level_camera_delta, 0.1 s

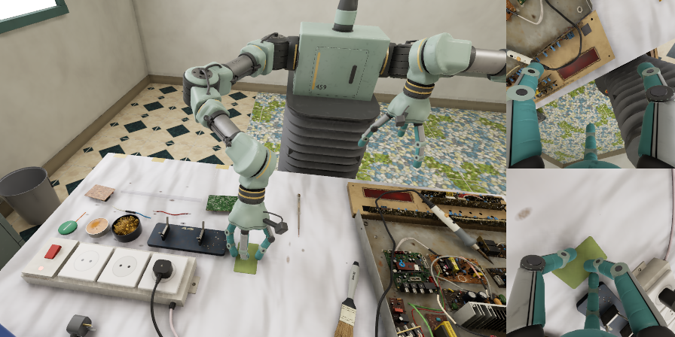R -2 580 365, -7 92 -39, -95 -18 -26, 28, tips 0 -33 146, -3 -2 140, -23 20 146. L 394 417 610, 0 100 0, -99 0 13, 142, tips 0 82 147, 71 -41 147, -71 -41 147. Camera 601, 2 64 77, 100 -3 0

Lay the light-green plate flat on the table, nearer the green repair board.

R494482508500500501485t500508498i500499500m507490497 L499501499
